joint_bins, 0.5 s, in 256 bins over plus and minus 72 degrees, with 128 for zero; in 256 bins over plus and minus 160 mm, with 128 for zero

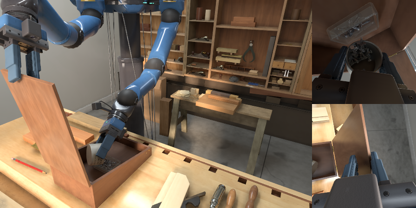R joints 12 79 44 11 -84 -62, 858 -344 368, 64 6 -77, 62 -63 47, 30. L joints -31 49 41 12 -35 123, 748 -224 65, 64 -53 -56, 76 34 55, 67. Torso joints 670. Camera 1354 -178 512, -88 21 -42, 23 97 1

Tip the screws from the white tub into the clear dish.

128 128 128 128 128 128 80 129 126 130 131 131 144 174 128
